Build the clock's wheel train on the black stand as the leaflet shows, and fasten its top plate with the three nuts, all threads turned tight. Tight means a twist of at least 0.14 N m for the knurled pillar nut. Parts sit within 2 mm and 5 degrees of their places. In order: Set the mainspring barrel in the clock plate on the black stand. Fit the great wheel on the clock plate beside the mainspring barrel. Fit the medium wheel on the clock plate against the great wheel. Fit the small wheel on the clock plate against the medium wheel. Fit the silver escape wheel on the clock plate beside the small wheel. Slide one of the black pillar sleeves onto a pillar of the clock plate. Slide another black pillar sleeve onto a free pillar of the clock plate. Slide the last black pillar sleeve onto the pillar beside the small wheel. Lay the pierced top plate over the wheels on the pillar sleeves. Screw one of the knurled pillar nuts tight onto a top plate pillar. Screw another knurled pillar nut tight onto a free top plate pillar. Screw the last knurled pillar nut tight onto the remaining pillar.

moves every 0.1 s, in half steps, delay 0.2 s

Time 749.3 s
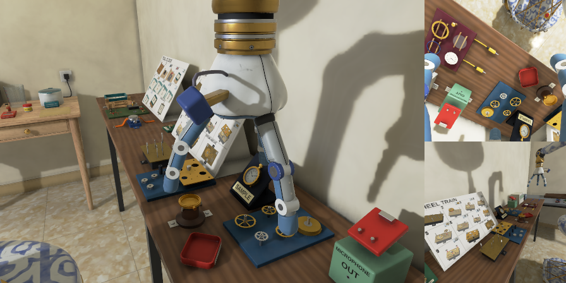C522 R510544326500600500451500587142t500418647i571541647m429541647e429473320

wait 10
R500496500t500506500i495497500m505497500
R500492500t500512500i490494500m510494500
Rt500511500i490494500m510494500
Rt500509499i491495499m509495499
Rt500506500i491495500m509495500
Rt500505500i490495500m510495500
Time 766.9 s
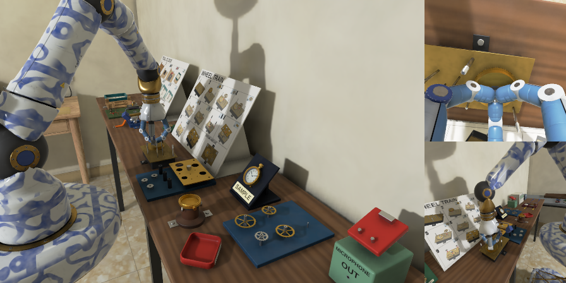C522 R449598483500600500494500600002t500491633i508504632m492505632e437489418

hold
Ri497498498m503498499
Rt500501499i499499499m501499499
Rt500499500i501500500m499500500
Rt500498500i501501500m499501500
Rt500498500i502501500m498501500
Rt500498500i502501500m498502500
Rt500496500i503502500m497502500
hold
Rm498501500
hold
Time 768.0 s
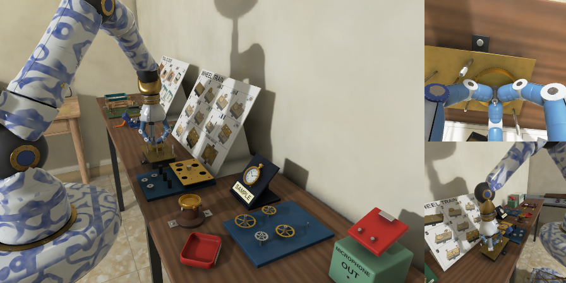C522 R449599484500600500494500600011t500486633i512507633m489507632e437489418

Rm499500500
R500492500
R500482500
R500466500
R500456500
R500464500
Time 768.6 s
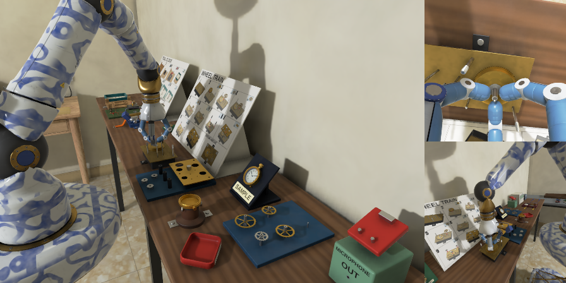C522 R449596483500600500494500600013t500485633i513507633m488507632e437488416

R500476500
R500488500
hold
hold
R500488500500504500500t500498500i503502500m497502500
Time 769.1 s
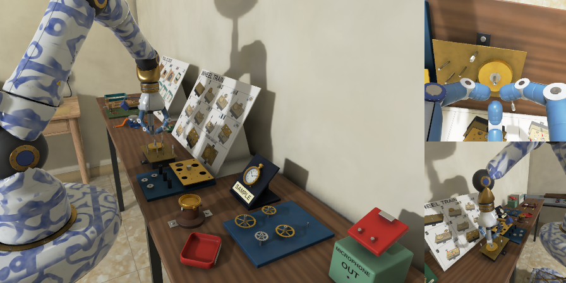C522 R449589484500600500494500600013t500485633i513507633m487507632e435486414

R501472496500510500500t500497500
R507456488500518500500
R516446477500526500500
R530454457500530500500
R542470439500532500500
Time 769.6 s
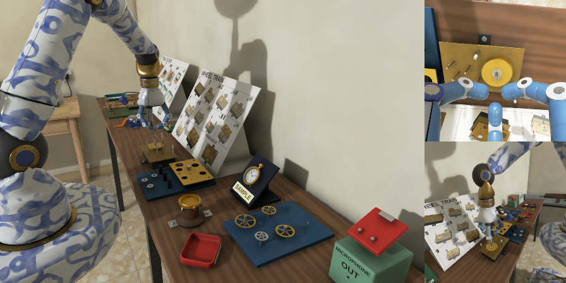C522 R450582482500600500504500600019t500482633i515509633m485509632e433482409

R553484427500534500500
R557494418499534502500
R562500411499534502500
R562500411498534499500
R561500413498534499500
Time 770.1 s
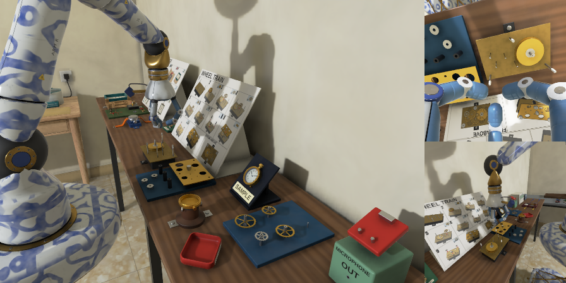C522 R463576463500600501535500594020t500482633i515509633m485509632e430476397

R560500412499534502500
R561500413499534502500
R561500413498534499500
R561498413498536499500
R561498413498536499500
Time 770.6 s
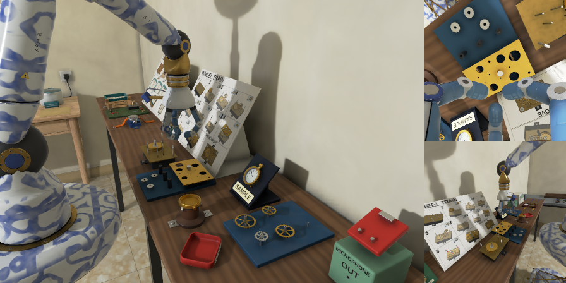C522 R482576437500600501566500575020t500482633i515509633m485509632e430474388

R561500413498534499500
R561500413497534500500
R562500411497534500500
R562500411498534499500
R561500413498534499500
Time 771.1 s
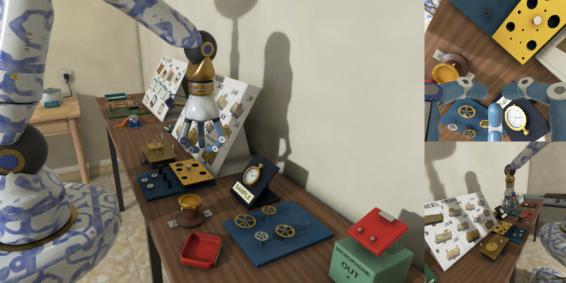C522 R498576415499600500585500553020t500482633i515509633m485509632e434475384

R560500415500536500500
R558500420500536500500
R553500429498532499500
R542504452500520497500
R528512472500510497500
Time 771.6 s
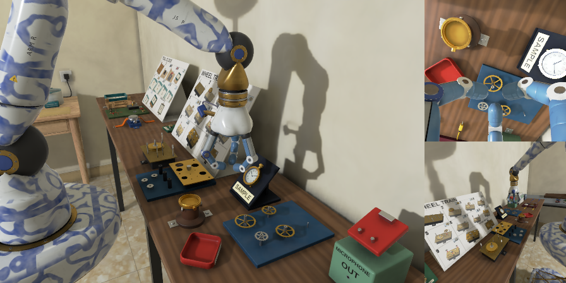C522 R514576393499600501598501522020t500482633i515509633m485509632e443478381

R516534487498504499500
R509558495498502499500
R506572499
R502572501
R500556500
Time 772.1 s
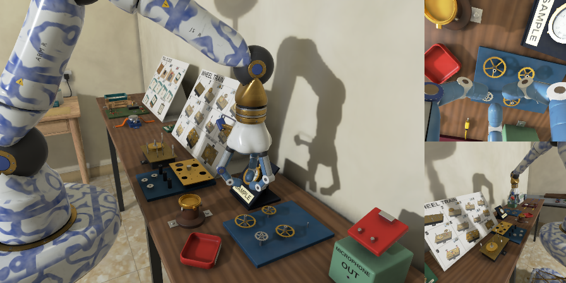C522 R520588387500600500599500514020t500482633i515509633m485509632e451482381

R500536500
R500518500
hold
hold
hold
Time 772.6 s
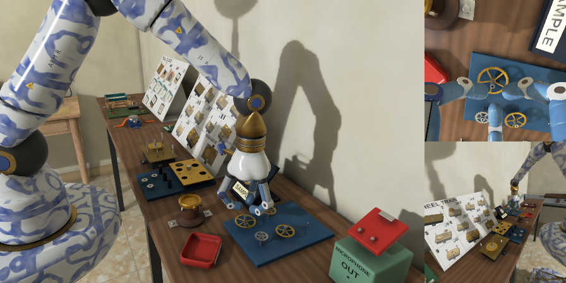C522 R520597387500600500599500514020t500482633i515509633m485509632e455485382

hold
R497508497
R495518496
R497522495
R498524496
R498524499
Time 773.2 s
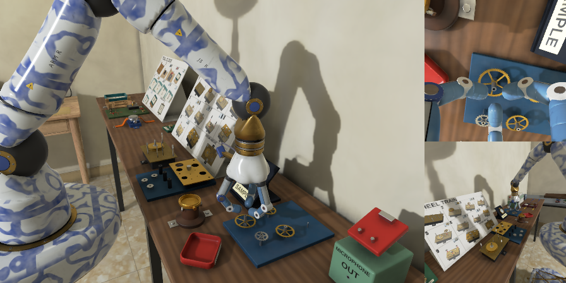C522 R520599386500600500599500514020t500482633i515509633m485509632e456486382

R500520500
R500510500
hold
hold
hold
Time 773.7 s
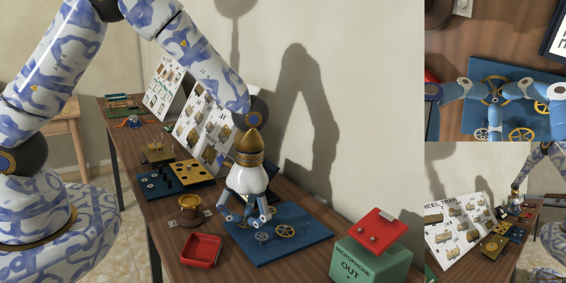C522 R520604386500600500599500514020t500482633i515509633m485509632e459487382

Rt500506500i496497500m504497500
hold
Ri496497500
Rt500505500i495498500m504498500
Rt500505500i495498500m504498500
Ri495498500m504498500
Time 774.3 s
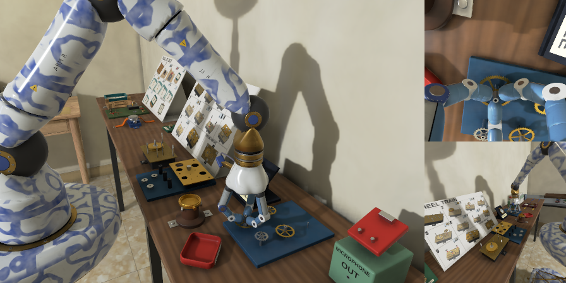C522 R520604386500600500599500514009t500488633i511506633m489506632e458487382

Ri498498500m504498500
Rt500501499i498498498m502499499
Rt500503497i495497496m504498496
hold
R500496500
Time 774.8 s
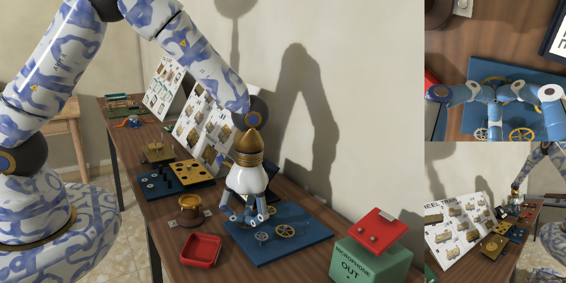C522 R520604386500600500599500514003t500491633i508505633m491505633e458487382

R500490500i496498497m503498498
R500484500
R500482500
R500480500
R500480500
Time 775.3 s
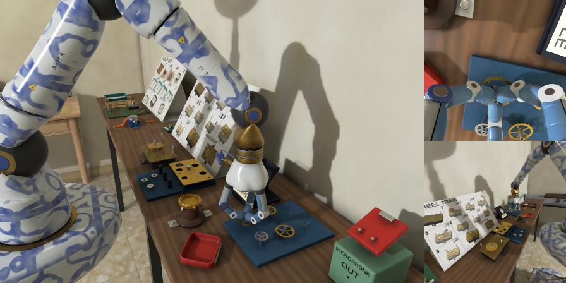C522 R520601386500600500599500514002t500491632i508505632m491505632e457486382

R500484500t500502499i497498498m503498498
R500492500i498498498m502499498
hold
hold
R500488500
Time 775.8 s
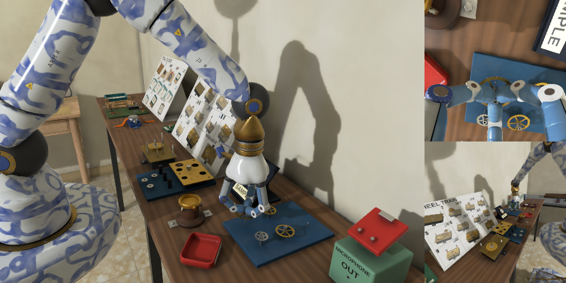C522 R520598386500600500599500514003t500491632i508505633m491505632e455485381

R500472500
R500448500
R500428500
R497418500
R497420500i497499498m503498499
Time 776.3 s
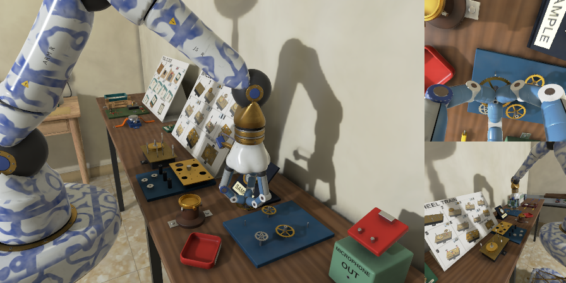C522 R520585386501600500599499515003t500491632i508505632m491505632e450482381

R496436502i496498497m503498498
R492456506t500503498
R478478523
R467492543
R454498566
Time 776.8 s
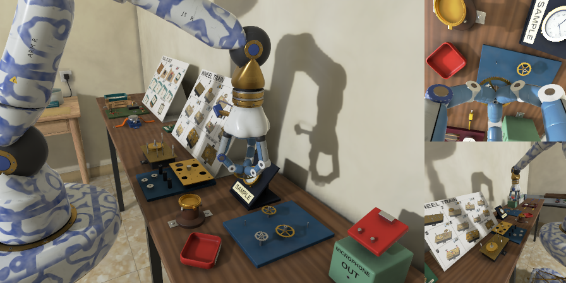C522 R516573390500600500599500515003t500491632i508505632m491505632e442478380

R445500579t500502499i497498499
R440500585i498499499m502498499
R440500588
R440500588i497498498
R440500588
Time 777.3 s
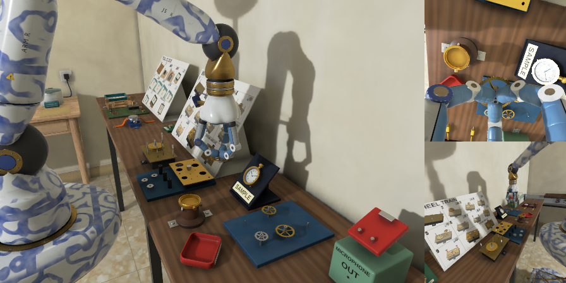C522 R502573409501600500599499515003t500491633i508505633m491505632e433475384

R440500588m503499498
R442498590
R442498587
R442500587
R442500590m503498498
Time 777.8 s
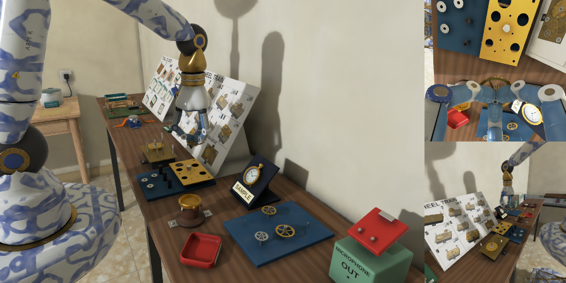C522 R484572436500600500599500514003t500491633i508505633m491505632e428474388

R442500590
R442500587
R440500588t500503498i496498497
R440502588i497498498
R443506585t500502499
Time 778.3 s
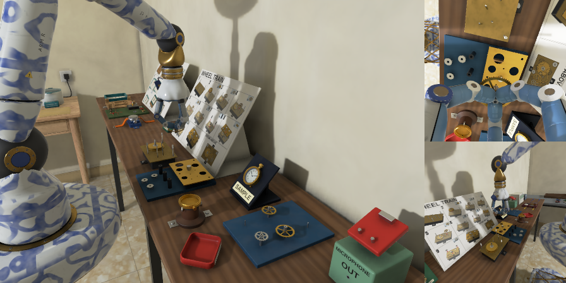C522 R469573458500600500599500514003t500491633i508505633m491505632e428476396

R449520575
R459538562
R472554544t500503498m504498497
R484562526
R491552511
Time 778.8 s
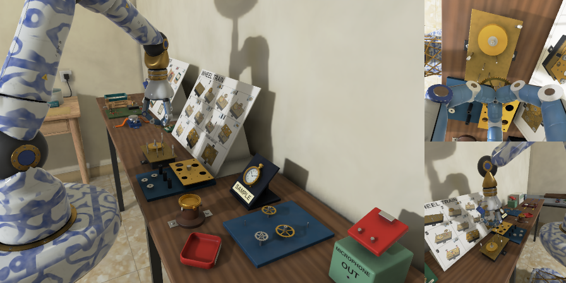C522 R457580476500600499599500514003t500491633i508505633m491505632e430481409

R497536503i496498497m503498498
R501518498i497498498
R501504498t500502499m502498499
hold
hold
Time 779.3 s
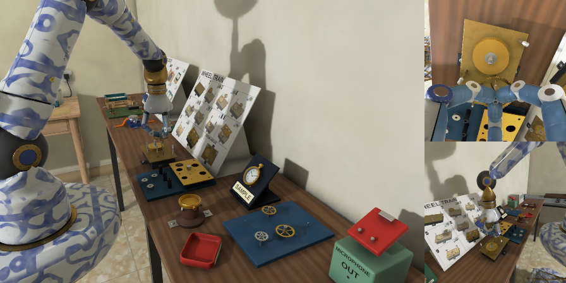C522 R456589478500600500599500514003t500491633i508505632m491505632e432484413

R501500498i498499498
R501502498
R500504500
R500506500
R500508500
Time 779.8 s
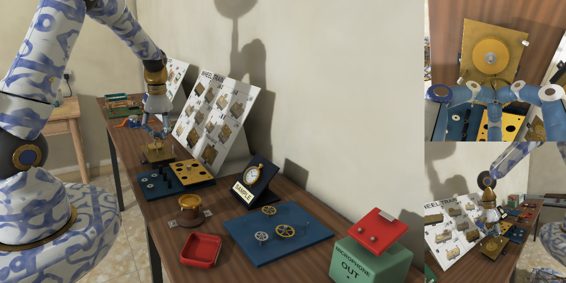C522 R456589478500600500599500514003t500491633i508505632m491505632e432484413

R500508500
R500506500
hold
hold
hold
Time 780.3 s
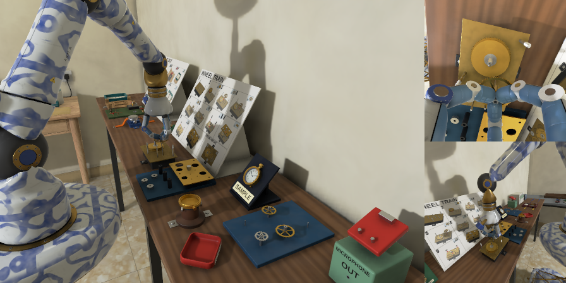C522 R456591478500600500599500514003t500491633i508505632m491505632e432484413

R500506500
R500514500
R500520500
R500522500
R500520500
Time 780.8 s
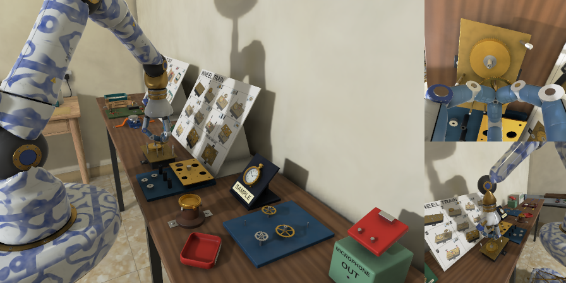C522 R456595478500600500599500514003t500491633i508505632m491505632e433485415

R500518500i498498499m503499498
R501514498
R500510500
R500504500
hold
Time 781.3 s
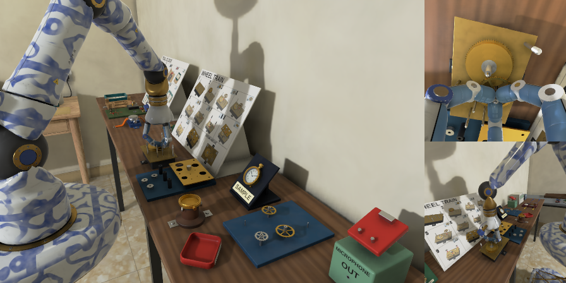C522 R456599478500600500599500514003t500491633i509505633m491505632e434487416

hold
Rt500501499i499499499m501499499
Rt500500499i499500500m501500500
Rt500499500i501501500m499501500
Rt500498500i502501500m498501500
Rt500498500i503501500m498501500
Rt500497500i503501500m497501500
Rt500496500i503502500m497501500
Rm498501500
hold
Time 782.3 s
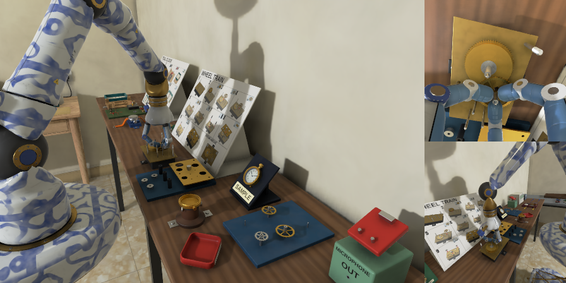C522 R456599478500600500599500514011t500487633i512506633m488507632e434487416

hold
R500494500
R500486500
R500474500
R500462500
R501460498
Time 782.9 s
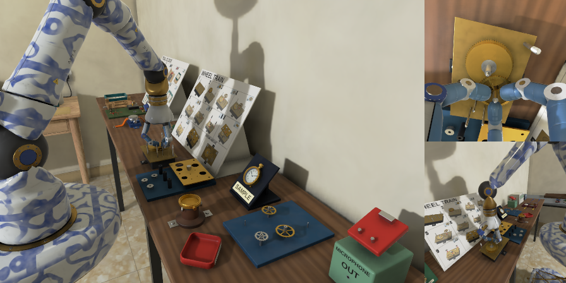C522 R456596478500600500599500514014t500485633i513508633m487507632e433486415

R501470498
R500482500
hold
hold
hold
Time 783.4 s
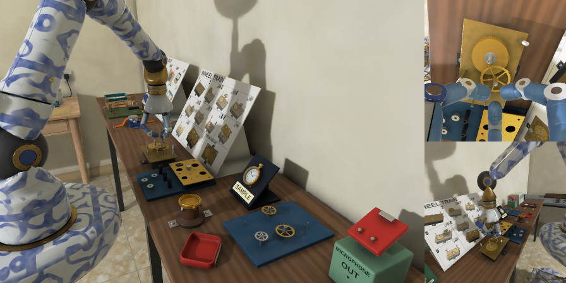C522 R456589478500600500599500515014t500485633i513508633m487507632e432484412

R500488500500504500500t500494500i504503500m495503500
R503472497500506500500t500488501i509505500m491506500
R509454486500510500500t500485501i513507500m487508500
R516446474498516499500t500489501
R528454456498520499500
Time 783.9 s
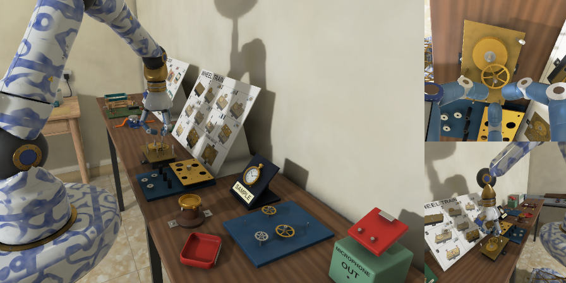C522 R456585477500600500599500511027t500477633i518511633m482511632e430482410

R541470438500520500500t500498500
R552486421499520502500t500500499
R555496414499520502500
R560500412500522500500
R561500410500522500500
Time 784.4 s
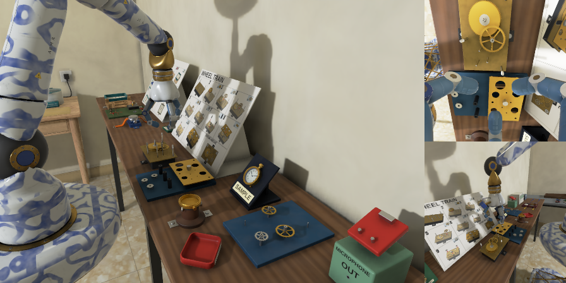C522 R467576462500600500600500493045t500469633i526515633m473515632e428476398

R561500407497520500500
R559498409497520500500
R560500412498522499500
R560500412498522499500
R561500410498520499500
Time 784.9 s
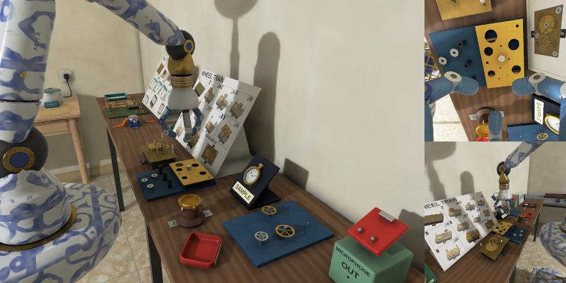C522 R483576437500600501596500473045t500469633i527515633m473515632e429474390

R561498410500520500500
R559500409500520500500
R558500410498522499500
R560500412498522499500
R561500410498520499500
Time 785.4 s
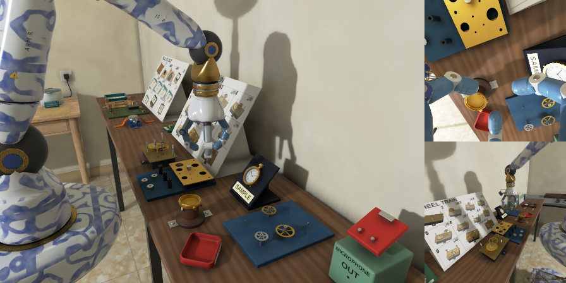C522 R502576410500600501588501453045t500469633i527515633m473515632e434475386

R564500413498522499500
R569500417498522499500
R577500426498522499500
R583500436498520499500
R583506452498518499500
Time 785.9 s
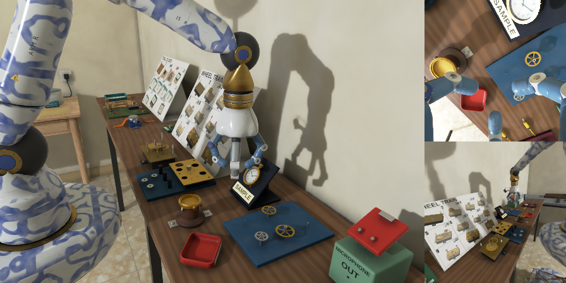C522 R518576389500600500578500437045t500469633i527515633m473515632e446480383

R576516467498518499500
R562536478498514499500
R547556484501510498500
R528570492
R514574496
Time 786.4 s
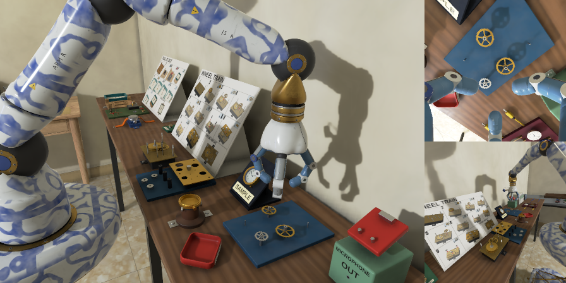C522 R538582378499600500567500426045t500469633i527515633m473515632e464492382

R504558501
R500538503
R499518502498500499500
hold
hold
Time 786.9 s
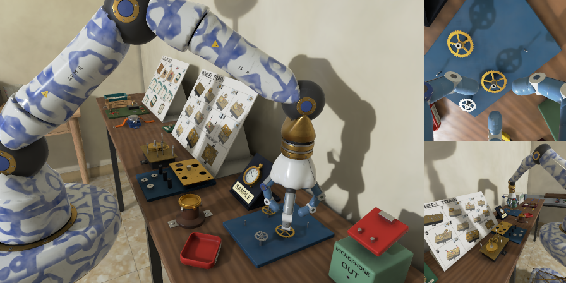C522 R541597377500600500566500425045t500469633i527515633m473515632e469497383

hold
hold
hold
R499498502
hold
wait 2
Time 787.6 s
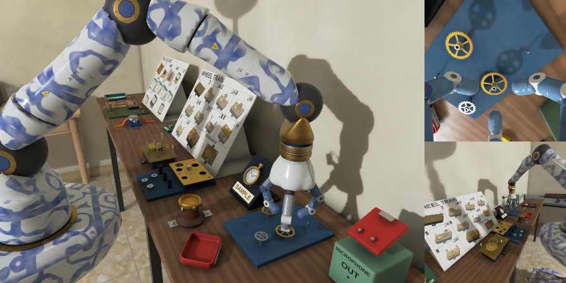C522 R541597378500600500566500425045t500469633i527515633m473515632e469497383

R497510497
R497522495
R497528495
R497528497
R498524499
R498520499
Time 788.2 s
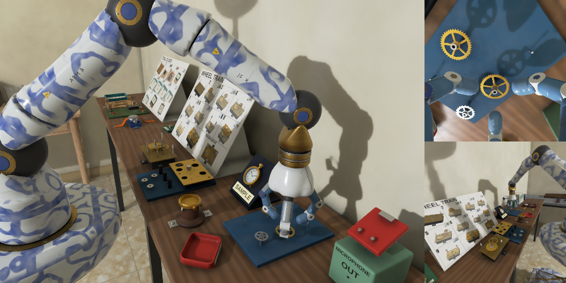C522 R540601377500600500566500425045t500469633i527515633m473515632e470498383

R500512500
R500504500
hold
hold
Rt500501500i497499500m502499501
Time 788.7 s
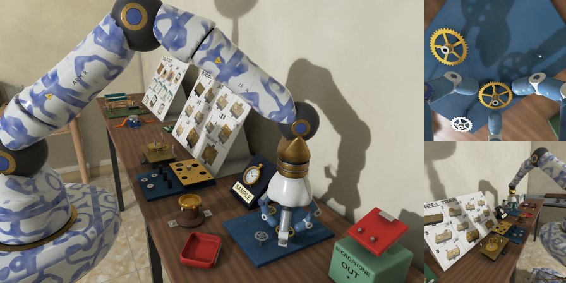C522 R540605377500600500566500425045t500469633i527515633m473515632e471499383

Rt500503500i495498500m504498501
Rm504498500
Rt500506500i496497500m505497500
Rt500505500i496497500m505497500
Rt500505500i500499500
Rt500500499i498499499m501499499
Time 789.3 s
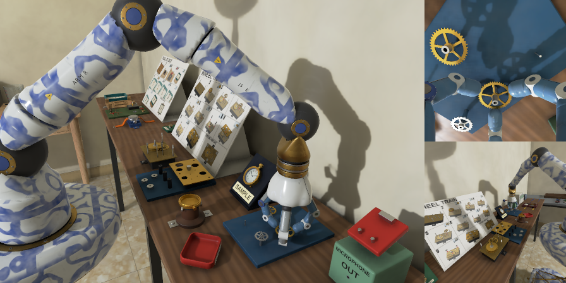C522 R540605377500600500566500425034t500475633i522513633m479513633e471499383

Rt500501498i496498497m503498497
R500500500
R500494500t500501499i497498498
R500488500i498499500m501499500
R500482500
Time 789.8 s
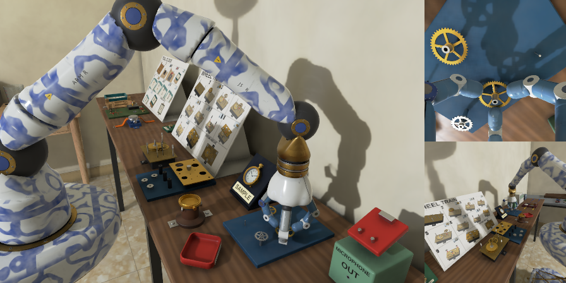C522 R540604377500600500566500425032t500475632i520512632m480512632e471499383

R500480500
R500480500
R500480500
R500488500
hold
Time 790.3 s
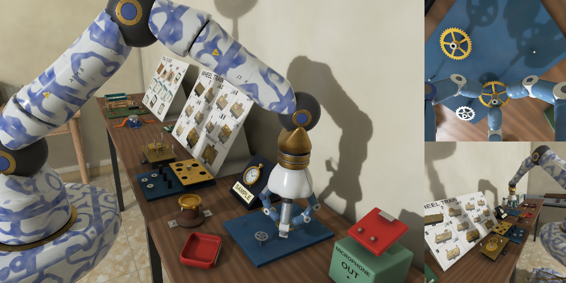C522 R540599377500600500566500425032t500475632i520512632m480511632e469497383

hold
R500486500
R500468500
R497444500
R496426502
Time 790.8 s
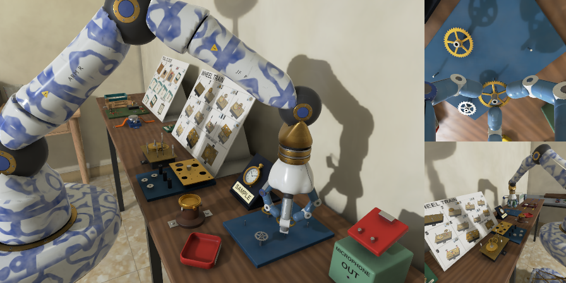C522 R540594377500600500566500425032t500475632i520512632m480511632e468496382

R489418504
R478420508i499498499
R460438514
R444460521
R428480534
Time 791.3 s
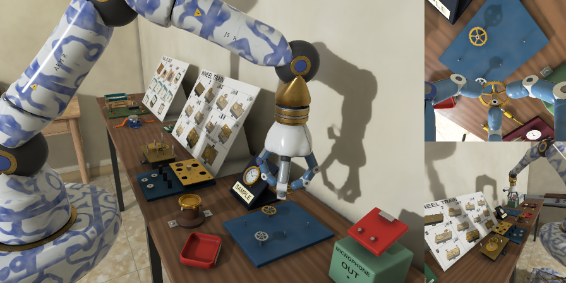C522 R535576378501600500566500425031t500475632i520511632m480511632e458487382

R416494545
R415500559
R419500573
R426500581t500503499i497498499m503499499
R429498587
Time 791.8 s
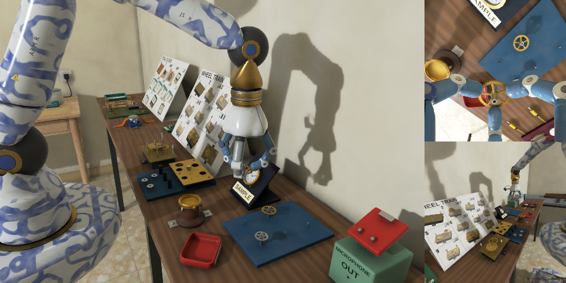C522 R511574395501600500566499425031t500475632i520511632m480511632e440477384

R433500588
R435500589
R435500589t500501500m502498499
R433500588t500502500
R435498589
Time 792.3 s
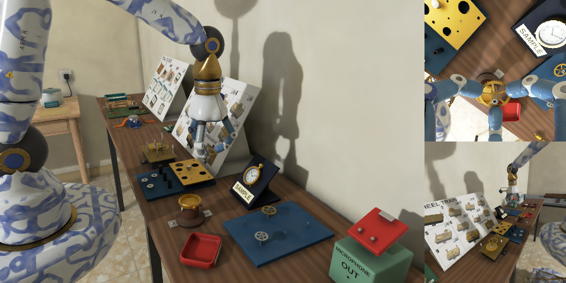C522 R495574416500600499566499425031t500475632i520511632m480511632e429474386

R435500589t500502499
R435500589i498498499
R433500588
R435500586
R435500589
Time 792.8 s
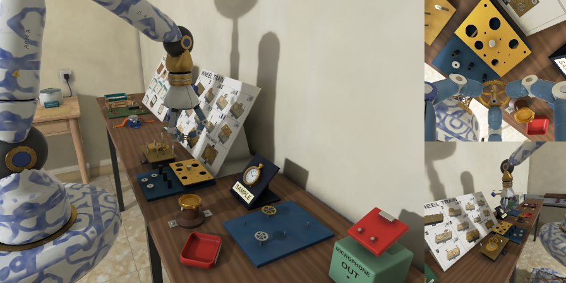C522 R476574440500600499566500425031t500475633i520511633m480511632e424473390

R435500589
R435504586
R442516577
R452534564501500498500
R468554546
